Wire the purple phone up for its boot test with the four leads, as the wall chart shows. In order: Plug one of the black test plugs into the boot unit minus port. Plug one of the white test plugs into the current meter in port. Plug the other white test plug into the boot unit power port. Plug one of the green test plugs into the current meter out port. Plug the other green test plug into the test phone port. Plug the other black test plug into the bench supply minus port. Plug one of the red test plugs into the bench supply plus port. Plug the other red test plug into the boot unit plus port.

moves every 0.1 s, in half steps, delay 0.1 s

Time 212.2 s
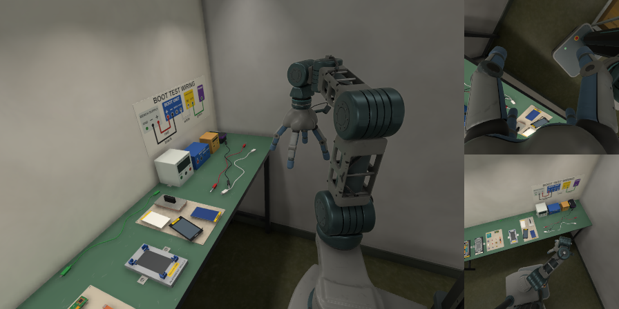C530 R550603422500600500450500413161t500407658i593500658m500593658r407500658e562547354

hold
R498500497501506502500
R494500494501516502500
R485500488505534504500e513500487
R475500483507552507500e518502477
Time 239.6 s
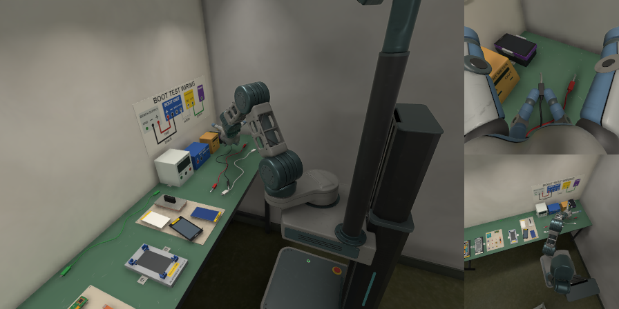C530 R486644541489561579574558466126t500374636i626500636m500518661r481500661e515557441

R466500413499442503500
R464502414498442504500
R462504418498440504500
R460506421498440504500
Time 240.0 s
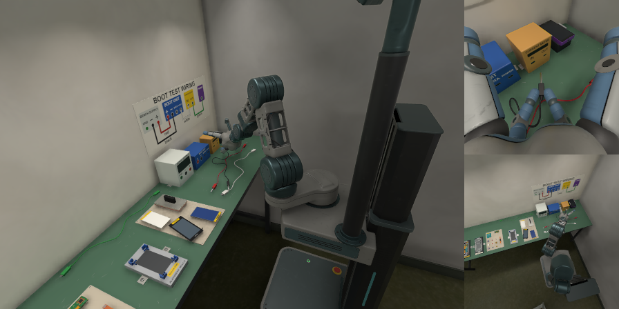C530 R477644520454560565580560502126t500374636i626500636m500518661r481500661e526551434

R456508426497440502500e521510525
R450510437497442502500e513516535
R451512460498454504500
R455514486498466504500
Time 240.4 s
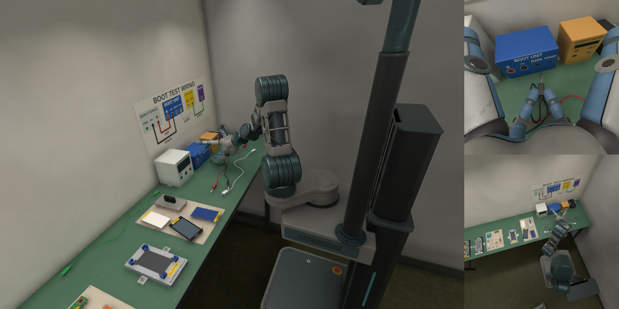C530 R468645506433560544574561530126t500374636i626500636m500518661r481500661e529553437

R467510500497480502500
R481504503
hold
hold
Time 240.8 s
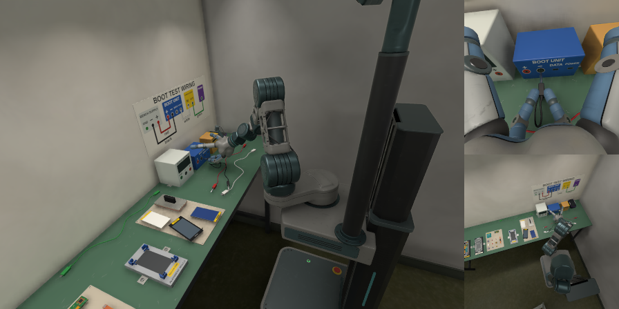C530 R461647504426559532567562540126t500374636i626500636m500518661r481500661e527556445

hold
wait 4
R497500502
R493500504500498500500
R492502505
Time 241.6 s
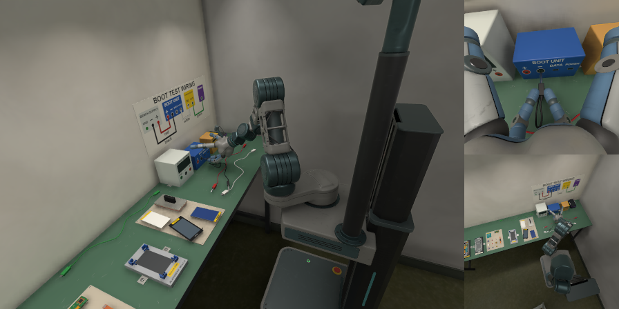C530 R460647504426559532567562540126t500374636i626500636m500518661r481500661e527556445

R490500506
R484500508
R481500507
R482500509
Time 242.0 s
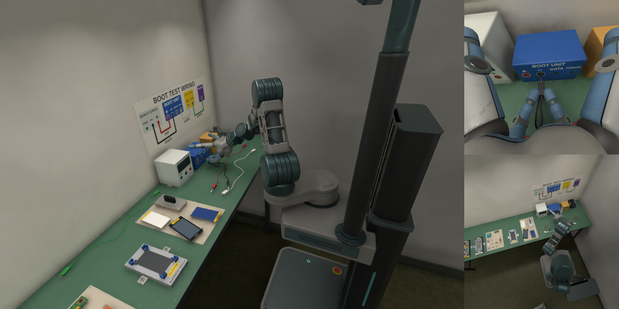C530 R458647506426559531567562541126t500374636i626500636m500518661r481500661e526556446

R485500507
R490502504
hold
hold
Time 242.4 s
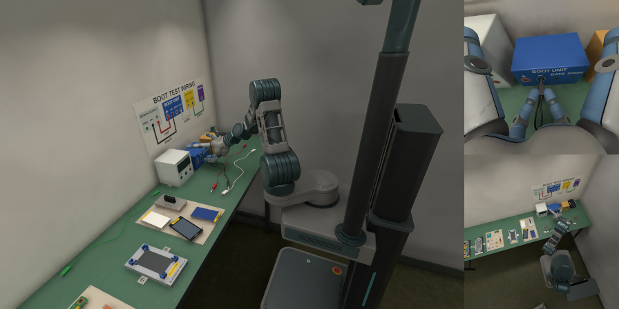C530 R455647507426559531567562541126t500374636i626500636m500518661r481500661e525557447

R498500501
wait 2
R492500503
R487500506
R484500508
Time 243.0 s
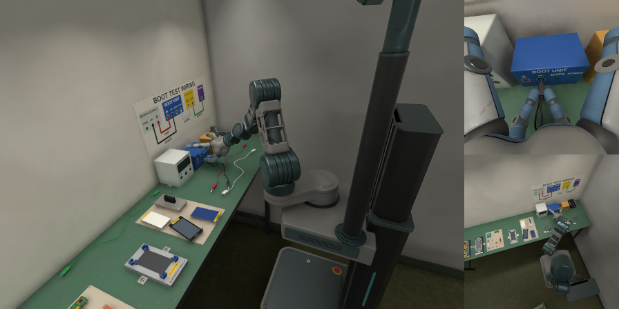C530 R455647507426559531567562541126t500374636i626500636m500518661r481500661e524557447

R484502508
R485502507
R489500505
R490500504
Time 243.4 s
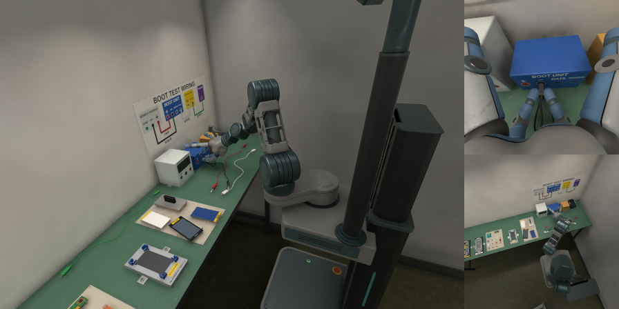C530 R452648508426560531567562541126t500374636i626500636m500518661r481500661e523557448

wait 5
R489500505
hold
R487502506
hold
hold
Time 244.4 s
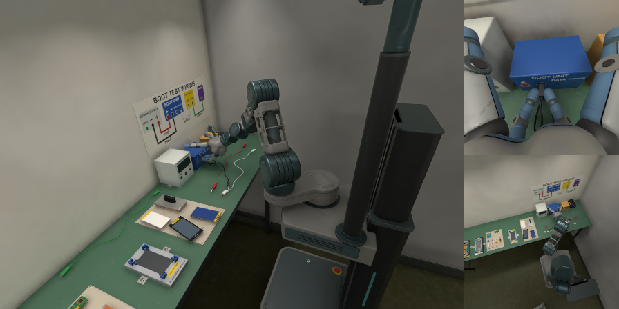C530 R452648508426560531567562540125t500374636i626500636m500518661r481500661e523558448

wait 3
R495500503503500501500
R500500500502500499500
R503502501
R504500500
hold
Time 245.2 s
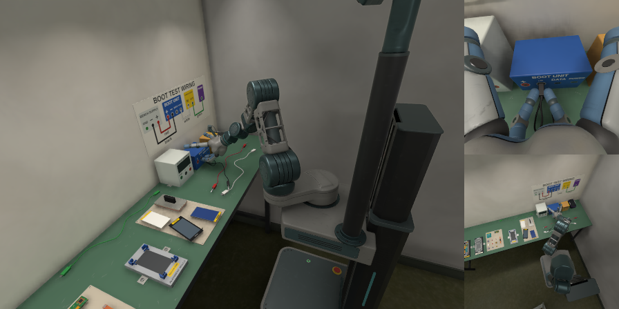C530 R452647508427561531568561541126t500374636i626500636m500518661r481500661e523557447

hold
Rm500508501r492500501
Rm500507500r493500500
hold
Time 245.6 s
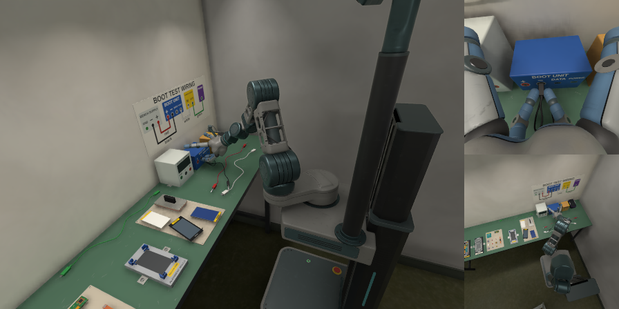C530 R452647508426560531568561541126t500374636i626500636m500519661r480500661e523557447

Rm500507500r493500500
Rm500504499r495500499
Rm500504499r496500499
Rm500502498r498500498
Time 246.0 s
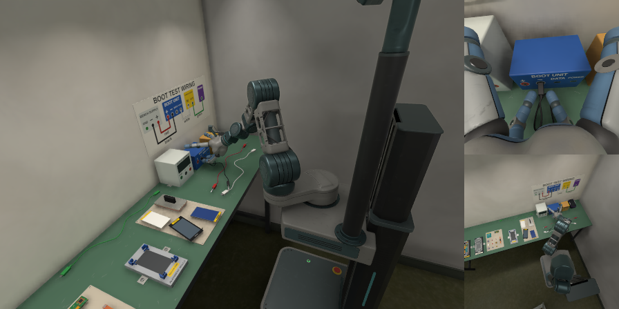C530 R453647508427560531568561541135t500374636i626500636m500527661r472500661e523557447

Rm500501498r500500498
Rm500500498r501500498
Rr501500498
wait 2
R502502499
R503504498500498500500
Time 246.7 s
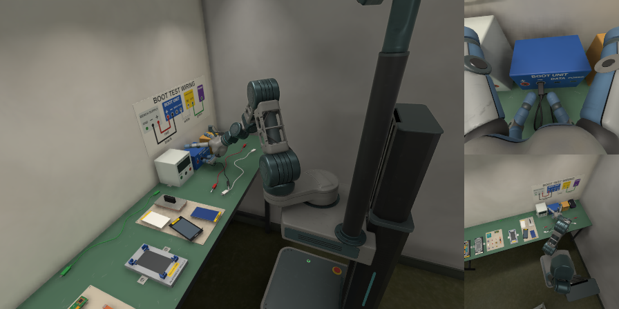C530 R453648508427560531568561541136t500374636i626500636m500528658r471500658e523557447

R507506496498496501500
R510508496498496501500
R507506496500496500500
R505504497
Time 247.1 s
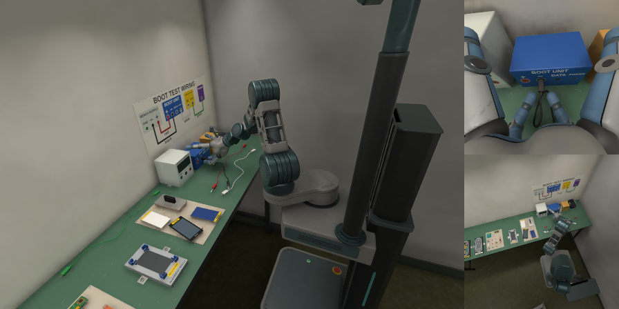C530 R454649507426560529567562542136t500374636i626500636m500528658r471500658e524558449

hold
hold
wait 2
Rm500494501r506500501
hold
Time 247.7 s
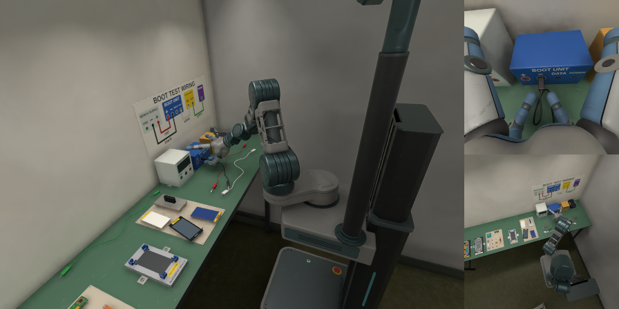C530 R455649507426560529566562542136t500374636i626500636m500528658r471500658e524558449

Rm500494501r506500501
Rm500493500r506500500
Rm500492500r507500500
Rm500491498r508500499
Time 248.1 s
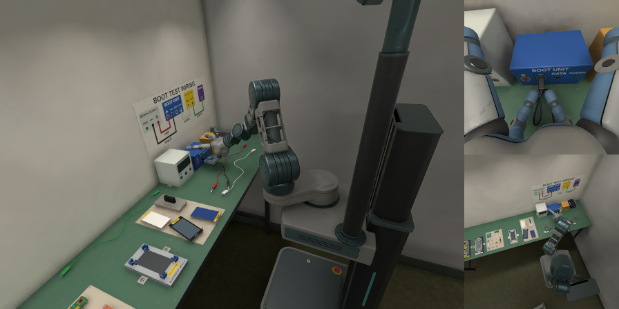C530 R455649507426560529566562542128t500374636i626500636m500520659r479500659e524558449

Rm500490497r509500498
Rm500489496r510500498
Rm500489496r510500497
Rr511500496
Rr510500496
hold
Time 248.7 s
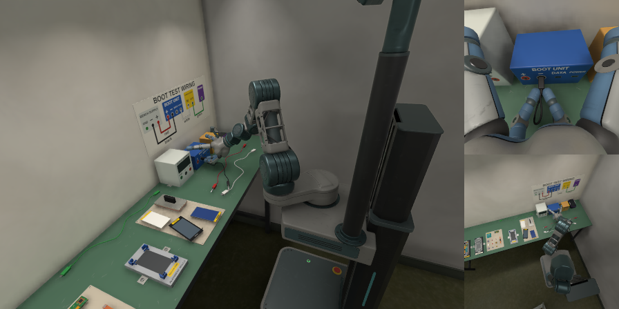C530 R455649507426561529567562542122t500374636i626500636m500515659r484500659e524558449

Rm500491496
R495498503
R492496503
R490496504
R486498504
R483498506
R481498507
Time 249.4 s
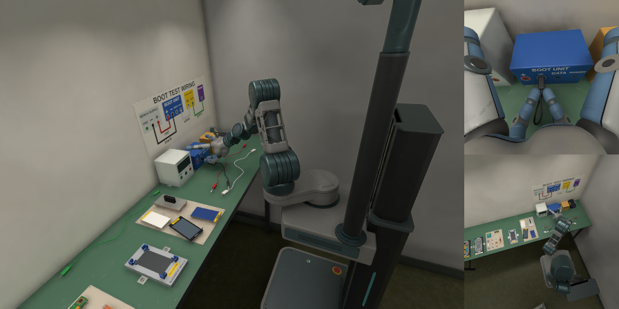C530 R455649507426561529567561542123t500374636i626500636m500516659r484500660e524558449

R481498507
hold
hold
hold
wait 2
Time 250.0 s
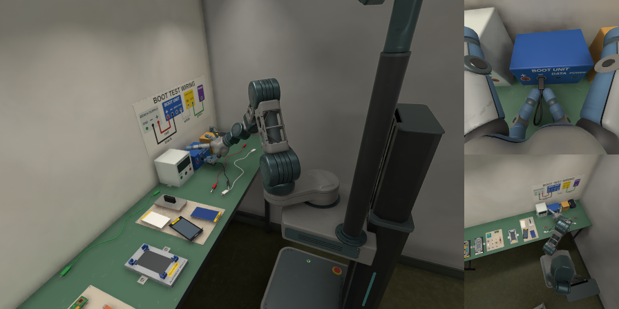C530 R455649507427562528567561542123t500374636i626500636m500516659r483500660e524558449

R490498504501500502500
R497498499500500500500
R497500499
R497500499
hold
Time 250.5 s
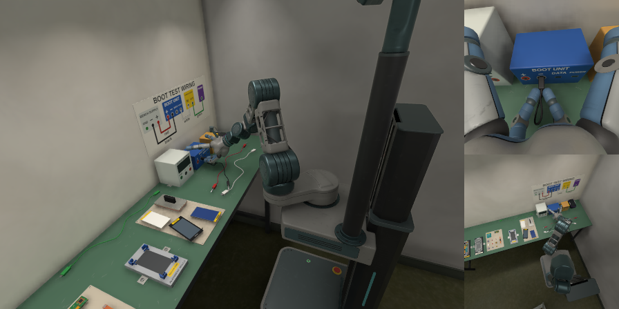C530 R455649507427562528568561541123t500374636i626500636m500515659r484500660e524557448

hold
Rm500507500r493500500
hold
hold
Rm500506500r494500500
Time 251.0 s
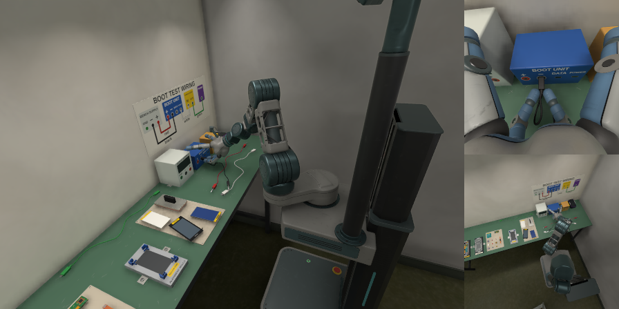C530 R455649507427562528567561542126t500374636i626500636m500519659r480500659e524557448

Rm500507499r494500499
Rr494500499
Rr496500499
Rr498500499
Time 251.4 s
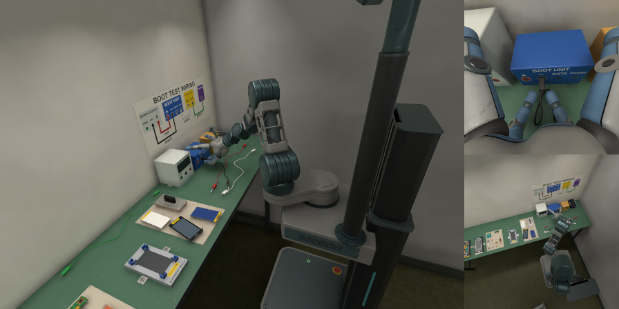C530 R454649507427562528567561542134t500374636i626500636m500526658r474500659e524557449

hold
hold
R507488500500504500500
R515476502500508500500
R533470503500522500500
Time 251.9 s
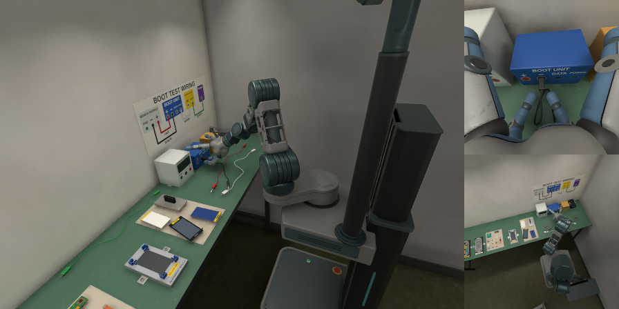C530 R456648507427562530568561540135t500374636i626500636m500528658r472500658e525556446

R549470507502538499500
R560476512503550498500
R563484517503554498500
R562494522503556498500
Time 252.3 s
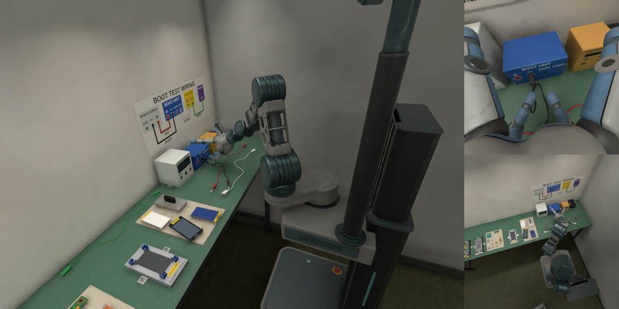C530 R466642509438562549577560521135t500374636i626500636m500528658r472500658e527551432

R560496524503558498500
R558498525503558498500
R557500526503558498500
R554502530505558497500
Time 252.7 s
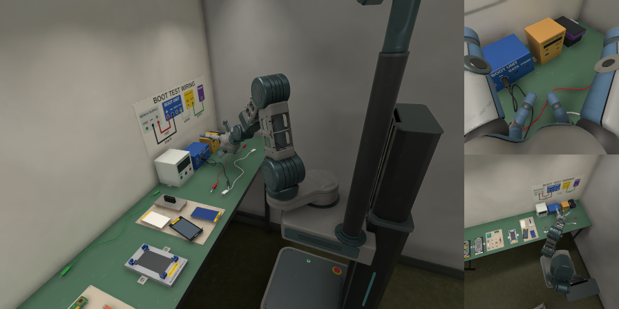C530 R478642514459561568580560494135t500374636i626500636m500528658r472500658e526550425

R553502531504558495500
R552502533504560495500
R552504533502558496500e452532518
R546506532502554496500e460548511
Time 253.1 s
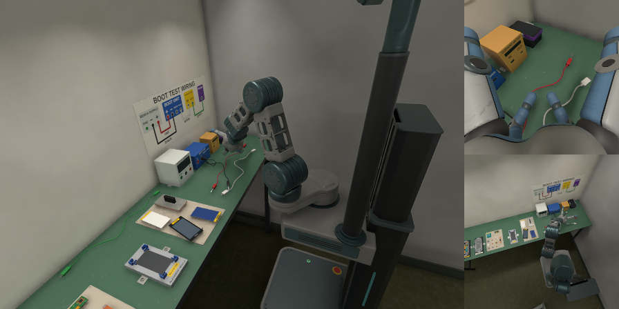C530 R490642520491560579572559463135t500374636i626500636m500528658r472500658e519552425

R544506529502550496500
R547508529502550496500
R550512534502554496500
R559516533502556496500
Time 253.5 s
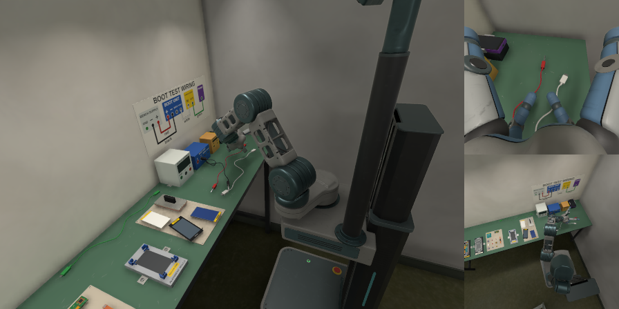C530 R502644528525559576552558438135t500374636i626500636m500528658r472500658e510568430

R560520538501558494500
R556524536500552496500
R547522529501540497500e467560559
R534518516502526499500e481546541
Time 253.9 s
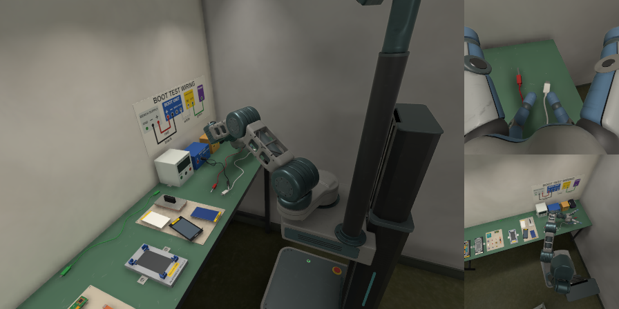C530 R513647534551558563529557423135t500374636i626500636m500528658r472500658e503580440

R520514509502512499500e491526523
Re495512508
hold
R500500500500500500500
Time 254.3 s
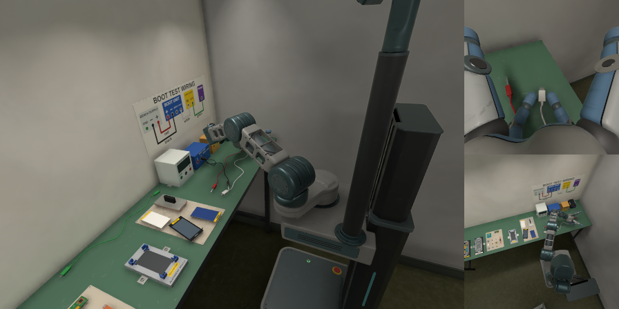C530 R518650536559557557520558421135t500374636i626500636m500528658r472500658e501586445

hold
hold
hold
R500506500
R500514500e497518499
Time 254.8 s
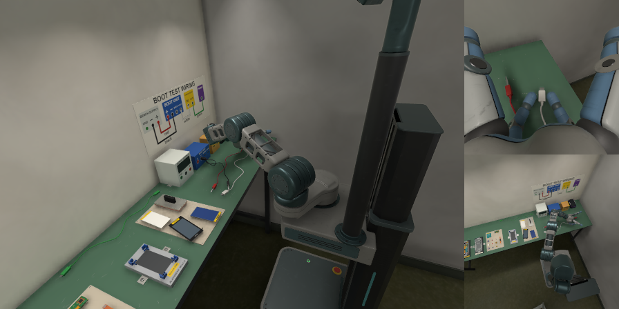C530 R518650536559558557520558421135t500374636i626500636m500528658r472500658e501586445

R499524498
R499528498
R500524500
R500514500
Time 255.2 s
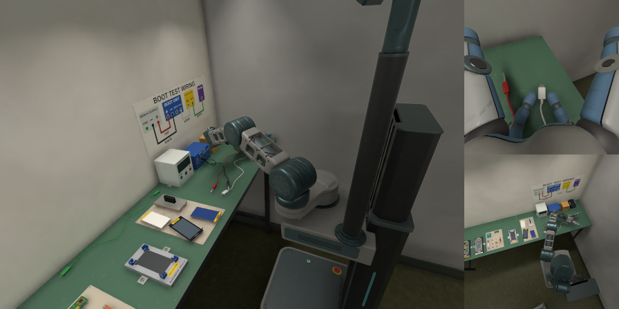C530 R518655536559558557520558421135t500374636i626500636m500528658r472500658e501590445

Re499514498
Rm500502500r499500500
Rm500503499r498500500
Rm500505499r497500500
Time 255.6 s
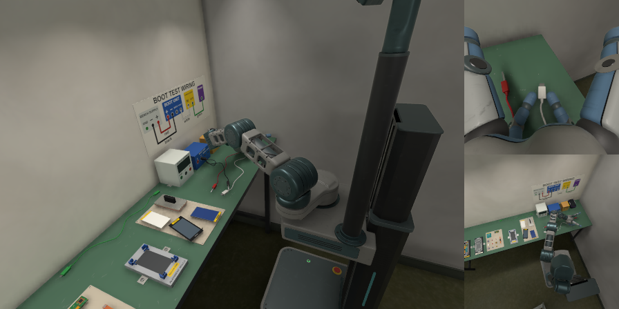C530 R518656536559557557519558421135t500374636i626500636m500527657r473500657e501592445

Rm500506500r496500501
Rm500494501r506500501
hold
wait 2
Rm500497500r503500500
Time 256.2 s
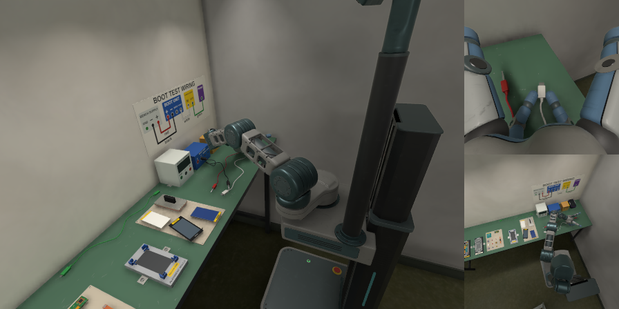C530 R518656536559558557520558421131t500374636i626500636m500524658r477500658e501592445

hold
hold
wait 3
R501492502
R501482502
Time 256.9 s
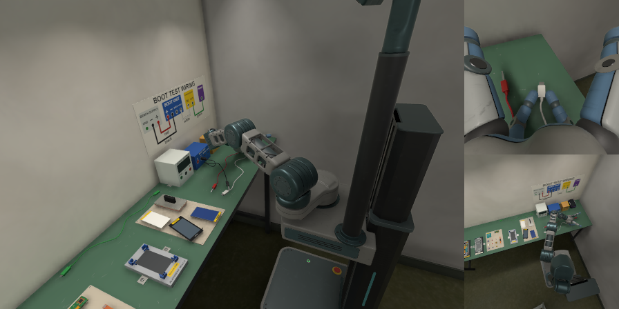C530 R518656536559558557520558421131t500374636i626500636m500524658r477500659e501592445

R500470500
R500464500
R500472500
R500486500
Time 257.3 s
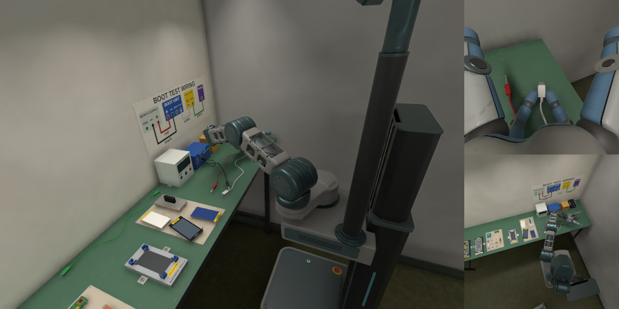C530 R518651536559558557520558421131t500374636i626500636m500524658r477500659e501589445

hold
R500498500
hold
hold
hold
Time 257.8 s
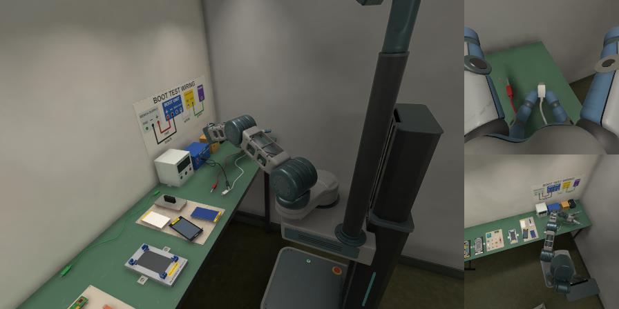C530 R518649536559558557520558421131t500374636i626500636m500524658r477500659e502588444

R493498500499494498500
R486494500499488498500
R471492499500476500500
R460492500500464500500
R449496502500454500500e543498449
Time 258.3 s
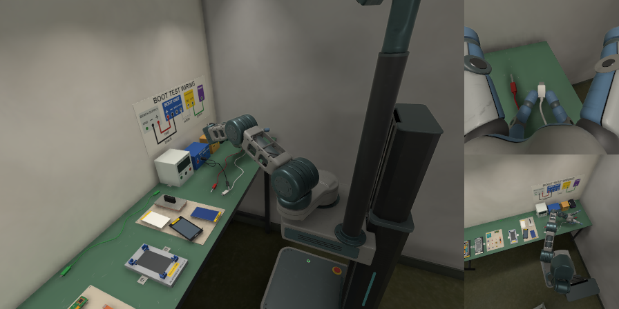C530 R513648536552557563530557424131t500374636i626500636m500524658r477500659e505585439

R446500501500452500500e547504454
R455506500501460502500e537496469
R468508502501470502500
R482510502500482500500
